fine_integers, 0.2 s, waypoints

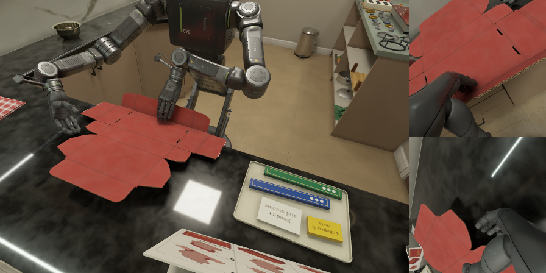R 660 -227 76, 17 98 -8, 48 -15 -86, 69, tips 15 5 124, 21 89 126, 4 89 125, -12 90 122, -28 92 108. L 385 -2 18, -10 -13 -99, -99 1 10, 96, tips 15 12 123, 21 -106 124, 4 -107 125, -13 -107 122, -28 -104 102. Base. Camera 1055 417 621, -67 -23 -71, -37 93 4
65997,-22693,7597,-16553,-2945,-5209,6944,1502,488,12405,2100,8918,12568,444,8947,12510,-1236,9006,12185,-2791,9173,10792,38523,-150,1780,20987,-21052,342,9600,1521,1213,12283,2107,-10596,12412,401,-10713,12510,-1252,-10688,12155,-2814,-10441,10219,0,0,0

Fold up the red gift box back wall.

65998,-22699,7582,-16554,-2941,-5205,6951,1512,462,12403,2094,8881,12563,443,8966,12511,-1239,8986,12185,-2719,9238,10797,38477,-226,1303,20958,-21004,310,9584,1527,1208,12284,2108,-10567,12423,405,-10580,12515,-1252,-10687,12155,-2814,-10441,10220,4,-2,0
